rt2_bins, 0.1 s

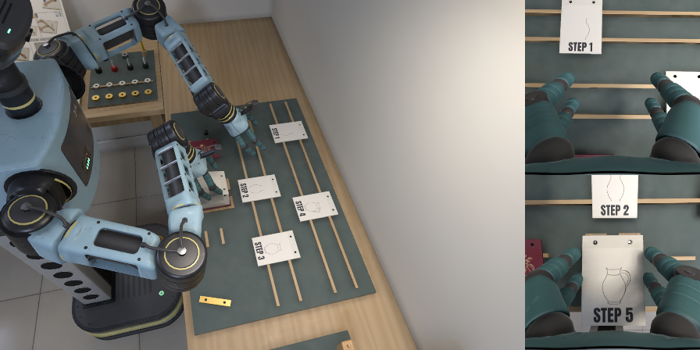R 405 -46 896, 40 0 -92, -1 -100 0, 74, tips 19 -45 131, 19 45 131, -19 48 131, -19 -47 131. L 563 95 891, 57 -1 -82, -1 -100 0, 88, tips 19 53 131, 19 -52 131, -19 -53 131, -19 52 132. Base. Camera 384 -607 1711, 17 55 -82, 97 -23 5

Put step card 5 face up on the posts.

0 128 128 121 128 128 128 87 128 128 128 128 128 128 128 127 128 128 129 128 128 128 128 128 128 128 53 128 128 128 128 128 128 128 128 128 128 128 128 128 128 128
